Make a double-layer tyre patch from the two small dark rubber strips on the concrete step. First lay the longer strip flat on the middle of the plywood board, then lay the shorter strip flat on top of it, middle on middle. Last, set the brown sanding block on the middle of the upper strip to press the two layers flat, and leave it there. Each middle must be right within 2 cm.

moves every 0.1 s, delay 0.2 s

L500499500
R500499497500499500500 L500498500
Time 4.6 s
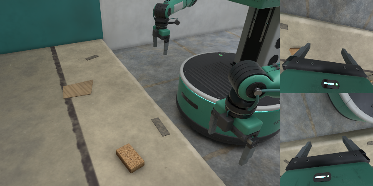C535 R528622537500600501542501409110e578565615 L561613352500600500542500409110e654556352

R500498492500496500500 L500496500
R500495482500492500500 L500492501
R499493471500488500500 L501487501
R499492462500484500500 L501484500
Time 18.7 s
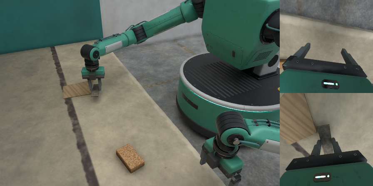C535 R435659493501600500600499503037e496605562 L561650352500600500542500409110e652612346

R458505527500506501500
R465511522500505501500
R475516517500504501500
R486515509501503501500
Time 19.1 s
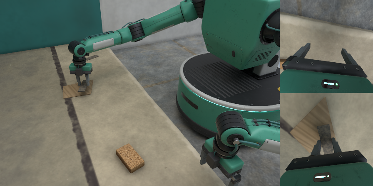C535 R417661505501600499600499495037e493601556 L561650352500600499542500409110e652612346

R495511503
R499505499
hold
hold
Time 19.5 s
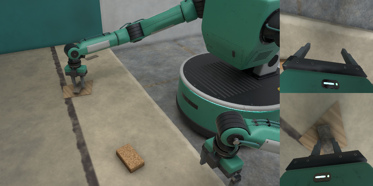C535 R412667508500600500600500491037e493601553 L561650352500600499542500409110e652612346

R501499500
R501500501
R500501502
R499503502
R499504502499501500500
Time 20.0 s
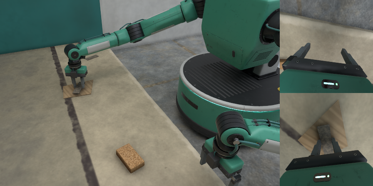C535 R412667508500600500600500491037e493601553 L561650352500600499542500409110e652612346

R499505502
R499505501
R500505500
R500499500
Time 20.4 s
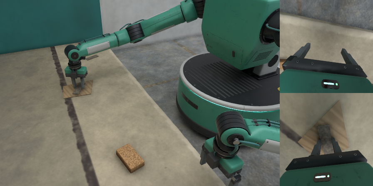C535 R411669509500600500600500491037e493602552 L561650352500600499542500409110e652612346

hold
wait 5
R501498500500500500519
hold
hold
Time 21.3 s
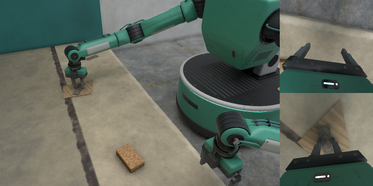C535 R411670509500600500600500491037e493602552 L561650352500600499542500409110e652612346

hold
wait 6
R500493500
R500486503500501500500
R500477514499504500500
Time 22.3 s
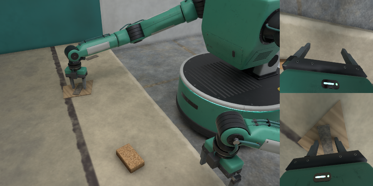C535 R412669509500600500600500491056e493602552 L561650352500600499542500409110e652612346

R501475527497507501500
R500480541496509501500
R500489550496509500506
R500495554496509500500
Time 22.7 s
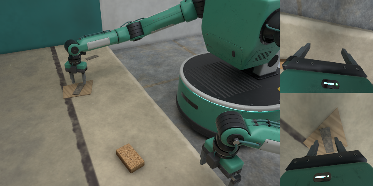C535 R412660517499600497599500484056e494600564 L561650352500600500542500409110e652612346

R500499555497510501500
R500499554497510501500
R500499554496510501500
R500499555496510501500
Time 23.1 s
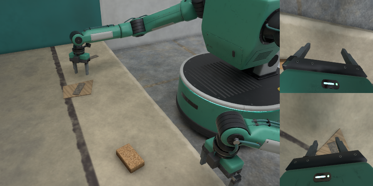C535 R411659539498600493595500470062e499600579 L561650352500600499542500409110e652612346

R500499555497510501500
R499499555497510502500e511492526
R500499556497510502500
R500499555497510502500
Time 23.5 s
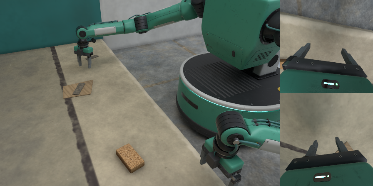C535 R411659561495599488590500457062e505598591 L561650352500600499542500409110e652612346

R500499555497510502500
R499499555497510502500
R499499555497510502500
R500501554497510502500
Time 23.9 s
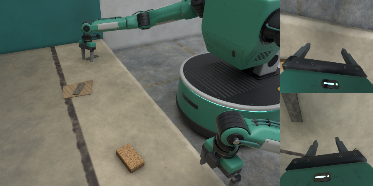C535 R411659585490598484583500444062e509596599 L561650352500600499542500409110e652612346

R500503552498510503500
R500510544498509503500
R500515534499507502500
R500516519499505501500
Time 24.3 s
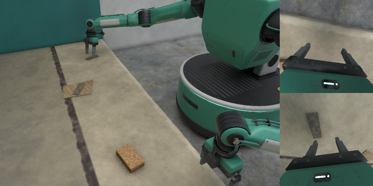C535 R410660607484597482574500433062e509594601 L561650352500600499542499409110e652612346

R500512508500503501500
hold
R500501500
hold
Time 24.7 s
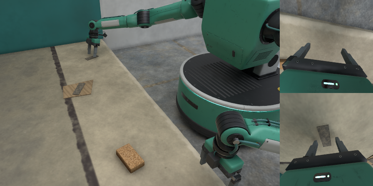C535 R410666614482597482570500428062e508595598 L561650352500600499542499409110e652612346

hold
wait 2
R500497500
hold
hold
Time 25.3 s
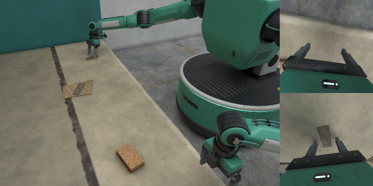C535 R410667614482597482570500428062e507595598 L561650352500600499542499409110e652612346

hold
R500499499
R500501500
R500503501
R500504501
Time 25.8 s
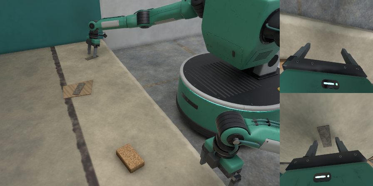C535 R410666614482597482570500428062e507595597 L561650352500600499542499409110e652612346

R500504501
R500504500
R500504500500501500500
R500504500
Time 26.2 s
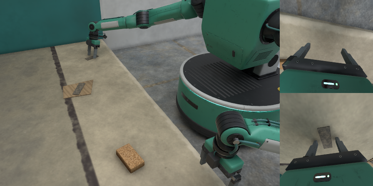C535 R410669614482597482570500428062e506595595 L561650352500600499542499409110e652612346

R501504500
R501499500
hold
hold
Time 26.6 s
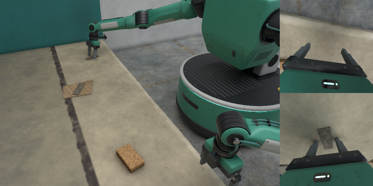C535 R410670614481597482569500428061e505595594 L561650352500600499542500409110e652612346

hold
hold
hold
R501499500500500500464
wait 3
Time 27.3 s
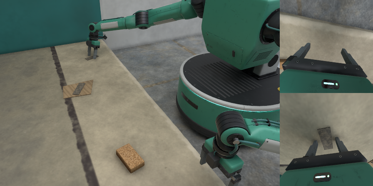C535 R410670615482597482569500428047e505595595 L561650352500600499542499409110e652612346

hold
hold
R500495499
R501489498500499500500
R501481493500497501500
